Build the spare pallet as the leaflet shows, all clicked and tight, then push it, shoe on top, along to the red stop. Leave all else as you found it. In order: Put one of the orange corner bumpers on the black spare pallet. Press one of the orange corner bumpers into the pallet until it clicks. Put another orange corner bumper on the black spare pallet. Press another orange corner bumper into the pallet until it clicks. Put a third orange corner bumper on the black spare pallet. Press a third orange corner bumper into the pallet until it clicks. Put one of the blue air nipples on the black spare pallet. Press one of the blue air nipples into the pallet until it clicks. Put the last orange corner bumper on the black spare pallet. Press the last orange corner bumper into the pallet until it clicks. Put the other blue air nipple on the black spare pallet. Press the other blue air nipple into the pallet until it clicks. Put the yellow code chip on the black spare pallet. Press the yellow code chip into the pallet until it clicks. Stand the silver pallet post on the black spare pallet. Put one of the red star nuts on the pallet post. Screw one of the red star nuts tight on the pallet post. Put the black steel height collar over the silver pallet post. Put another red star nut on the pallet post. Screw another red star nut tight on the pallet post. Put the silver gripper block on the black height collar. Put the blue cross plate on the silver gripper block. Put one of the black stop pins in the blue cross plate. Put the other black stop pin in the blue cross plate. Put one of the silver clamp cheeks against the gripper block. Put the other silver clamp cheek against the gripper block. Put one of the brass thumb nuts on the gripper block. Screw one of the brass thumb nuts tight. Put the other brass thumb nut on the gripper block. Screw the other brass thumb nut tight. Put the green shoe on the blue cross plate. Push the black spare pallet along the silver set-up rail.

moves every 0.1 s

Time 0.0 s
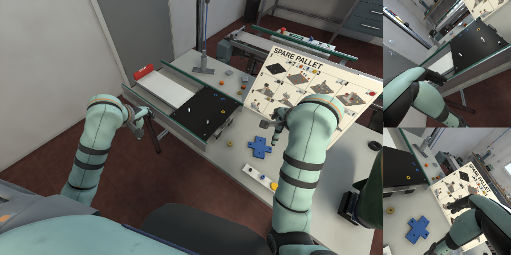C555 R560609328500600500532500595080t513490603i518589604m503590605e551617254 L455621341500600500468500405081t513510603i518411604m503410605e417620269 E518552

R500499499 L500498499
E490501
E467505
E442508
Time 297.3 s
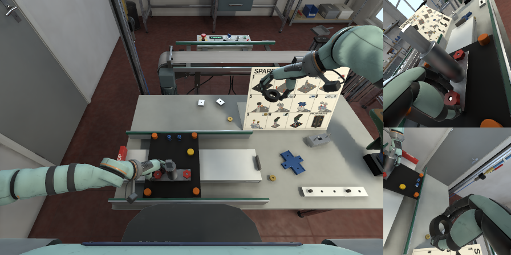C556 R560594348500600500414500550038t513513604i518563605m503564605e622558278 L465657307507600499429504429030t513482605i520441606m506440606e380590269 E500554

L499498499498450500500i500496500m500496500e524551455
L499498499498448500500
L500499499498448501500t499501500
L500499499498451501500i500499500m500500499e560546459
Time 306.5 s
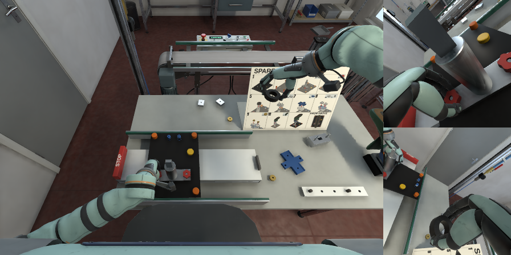C556 R560594348500600500414500550038t513513605i517563605m504564605e621558279 L465657307506600500512500401024t516480604i520443605m505444604e402617246 E500554

L500499499503542500500t501468486i497519493m499514494
L500498499502540499500t500465484i497522492m500514494
L499498499501524499500i496522492
Rt499517497i501490498 L500498499500509500500t498474490i498518494m501510496
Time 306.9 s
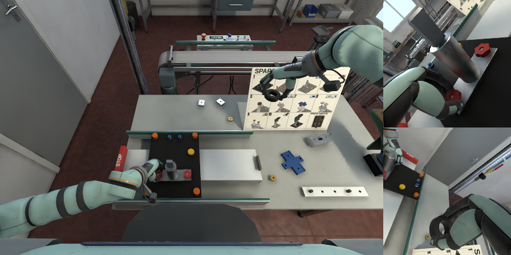C556 R560594348500600500414500550038t513513605i517563605m504564605e622558278 L465657307506600500468502405021t521478604i520443606m504447604e386602257 E500554

L501498498500501500500t496491498i499506499m500503499
Lt497501500i501500500m499499500
L501498498500499499500t497502500i500499500m499498500
L501498499500498500500t497502500i500499500m500497500
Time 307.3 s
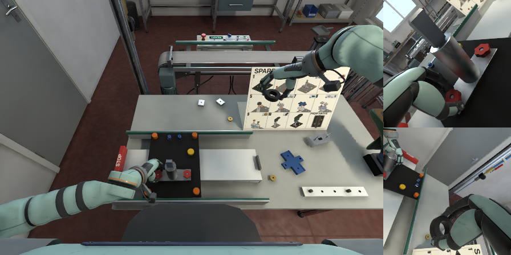C556 R560594348500600500414500550037t512513605i518563605m504564606e622558278 L465657307507600501469503405025t520480604i520440606m503444604e385602258 E500554

L501499499500498500500t498502500i500499500m500497500
L501499499499496500500t498505500i500495499m501494500
L500499499499485500500t496505500m501492500e512513491
Rt502517497 L499499499499475500500t495504501m502493501
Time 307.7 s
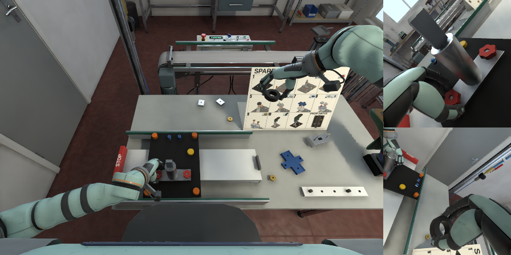C556 R560594348500600500414500550037t512513605i518563605m504564606e621558278 L465657307507600500485501401035t517485604i520436605m504437604e388606255 E500554

L499498499498470500500i500499500m501497501
L500499499498471500500t497500500
L500499499500482501500m501501500
hold
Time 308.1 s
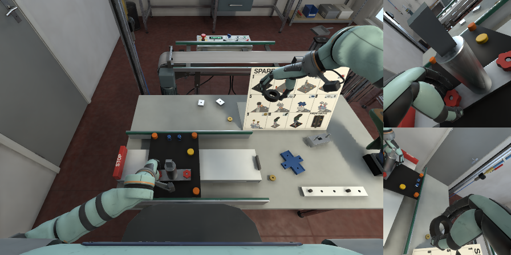C556 R560594348500600500414500550037t512513605i518563605m504564606e621558279 L465657307507600500518499402037t513485604i520436605m505436605e400616246 E500554

Lt499500500
L498499499500500500500
hold
Lt500498500i500503500m500503500
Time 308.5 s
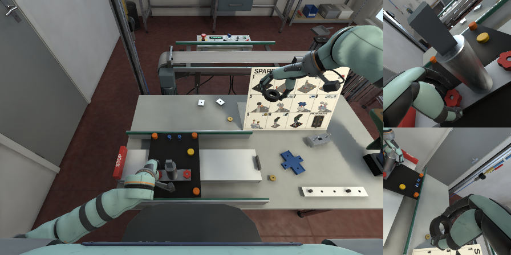C556 R560594348500600500414500550037t512513605i518563605m504564606e621558279 L465657307507600500518499402037t513485604i520436605m506436605e401616246 E500554

L500499499t500495500i500505500m500505500
Li500505500
Lt500496500i500505500m500505500
Lt500496500i500505500m500505500
Lt500501500i499500500m500505500
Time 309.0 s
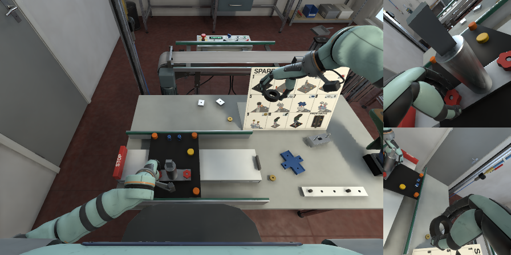C556 R560594348500600500414500550037t512513605i518563605m504564606e621558279 L465657307507600500518499402027t513481605i521442606m506442606e401616246 E500554

Lt500493499i499503499m500503499
Lt502478493i498510497m499509496
Lt504465486i498517495m499515493
Lt505464483i498519493m499517492
L500498499500503500500t505464483i498520493m499518492e495497506
L500498500501518500500e475482519
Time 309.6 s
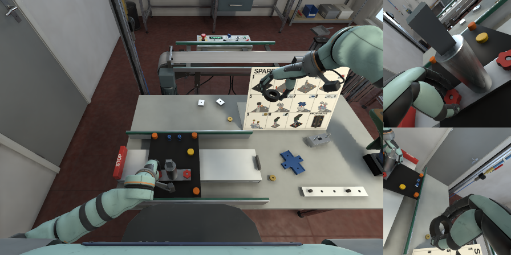C556 R560594348500600500414500550037t512513605i518563605m504564606e621558279 L465657307506600500516499401023t512478604i521443605m505444605e400616247 E500554

L500498500502534500500
Rt503517497m500493498 L500498499503542499500
L500498499503541499500
L500498499501525500500e481472524
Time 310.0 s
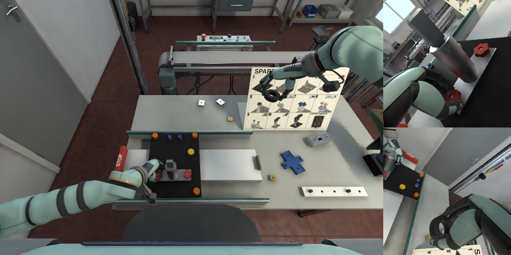C556 R560594348500600500414500550037t514513605i518563605m504564605e622558279 L465658307506600501461503408020t521477604i521443605m503447604e385600260 E500554

Lt496473489i497516495m501510495
Rt500517496m500494498 Lt496491498i499506499m501503499
L502498498500499499500t497501500i501500500m500498500
Lt497502500i501499500m500498500
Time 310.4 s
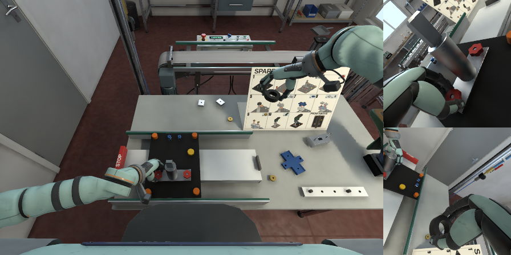C556 R560594348500600500413500550037t514513605i518563605m504564605e622558278 L465657307507600500456503410022t523479604i521442606m503447604e383597262 E500554

L502498498500499500500t497502500i500498500m500497500
L501498498500498500500t498502500i500498500m500497500
L501499498500495500500t498505500i500495499m500494500
Rt499517497 L500499499499483500500t495506500i499495499m501492500
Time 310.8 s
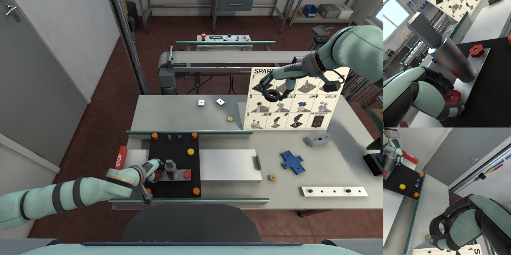C556 R560594348500600500414500550037t514513604i518563605m504564605e622558278 L465657307507600500460503409029t520482604i522439605m503442605e384599261 E500554

L500499499498471500500t494504501i499497500m502492501
L500499499498465500500m502496501e533535473
L499499499498466501500t496500500
L498499499499478501500t498500500m501501500
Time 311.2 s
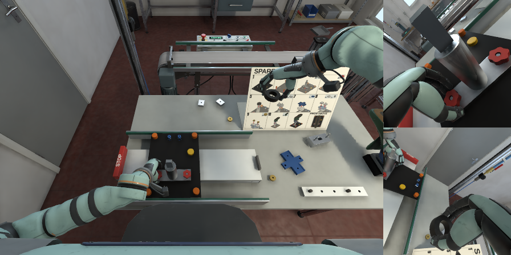C556 R560594348500600500414500550037t513513604i518563605m504564605e621558279 L465657307507600500506499400038t514486605i521436605m505435606e396613250 E500554

L499499499
hold
hold
L499499499500496500500
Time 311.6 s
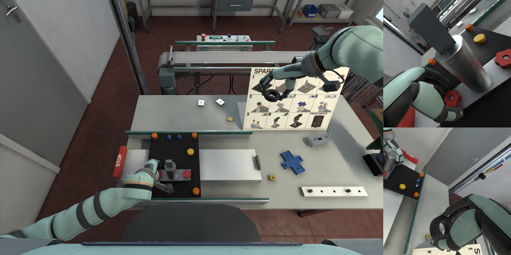C556 R560594348500600500414500550037t513513604i518563605m504564605e621558279 L465657307507600500513499401038t513486604i521436605m506436605e398615248 E500554

L500499499500493500500t499497500i499503500m500503500
L500498499500495500500t499495500i499505500m500505500
Li500506500m500505500
L500499499t500496500i500506500m500505500
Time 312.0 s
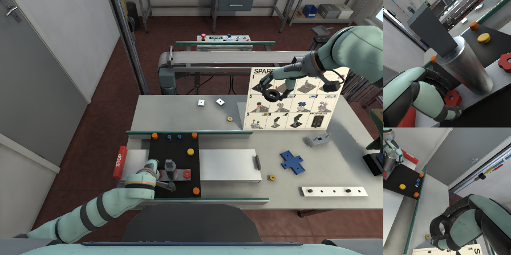C556 R560594348500600500414500550037t513513604i518563605m504564605e621558279 L465657307507600500520499402030t512482605i520440605m506440605e401616246 E500554

Lt500501500i500506500m500505500
L499499499i500501500m500505500
Lt501486497i499507498m500506498
Lt503472491i498513495m499512494
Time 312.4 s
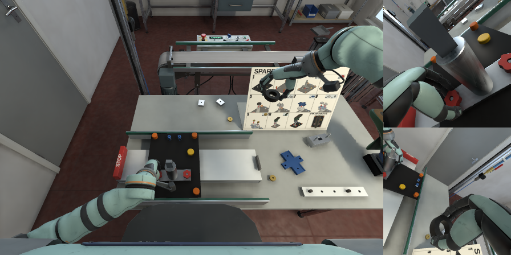C556 R560594348500600500414500550037t513513604i518563605m504564605e621558278 L465657307507600500520499402027t512482604i520443606m506443606e402616246 E500554

L500499498500503500500t505462484i497519493m499517491
L500499499501518500500t504464484e475483519
L499499499502535500500t504464484i498520493m499518492
L499498499503542500500
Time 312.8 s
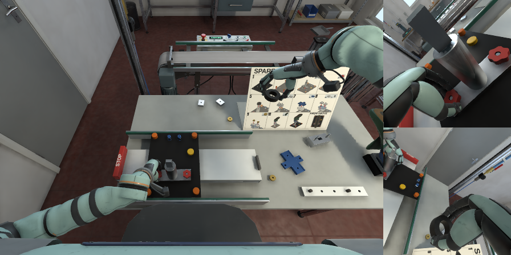C556 R560594348500600500414500550037t513513604i518563605m504564605e621558279 L465657307506600500492501400023t516479604i519443605m505445604e392609254 E500554

L500498499502540499500t500465484i498521492
L500498499501524499500e481472523
Lt495474490i497517495m501510496
L501498498500501500500t495491498i501506499m501503499
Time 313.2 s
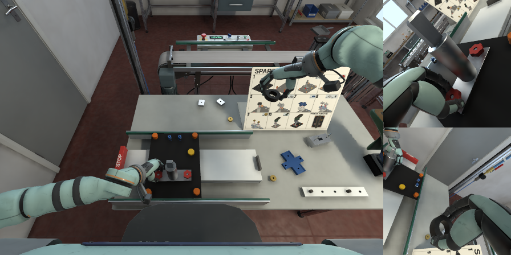C556 R560594348500600500413500550037t513513604i518563605m504564605e622558278 L465657307507600500456503410020t523478604i519442605m504448604e383597262 E500554

L501498498500499500500t497501500i502500500m500498500
Lt497502500i501499500m500498500
L502498498500498500500t497502500i501499500m500497500
L502498499500498500500t498502500i501498500m500498500
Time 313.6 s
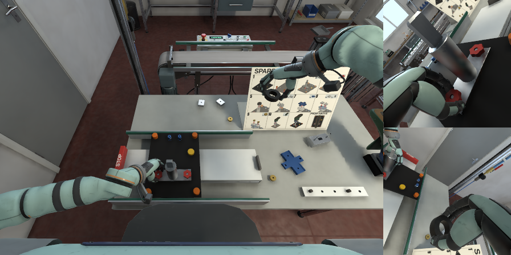C556 R560594348500600500414500550037t513513604i518563605m504564605e622558278 L465657307507600500458503409025t521480604i521440606m503444605e383598262 E500554

L501499499500496500500t498505500i500495499m501494500
L500499499499485500500t495507500m501492500
L500499499498475500500t494505500m501491500
L499499499498470500500t494502500i499499500m501496500
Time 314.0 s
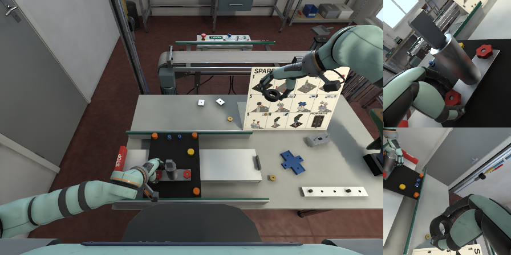C556 R560594348500600500414500550037t513513604i518563605m504564605e621558278 L465657307507600500478501402037t517486604i521436605m504436605e388605257 E500554

L499499499499471500500
L499499499500482501500e520517487
hold
hold
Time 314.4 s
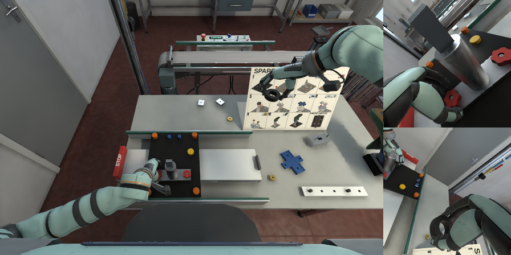C556 R560594348500600500414500550037t513513604i518563605m504564605e621558279 L465657307507600500505500400038t513486604i520436605m505435605e395612251 E500554

hold
L500498499500494500500
L500498498499490500500t499497500i500502500m501502500
Lt499495500i500505500m500504500
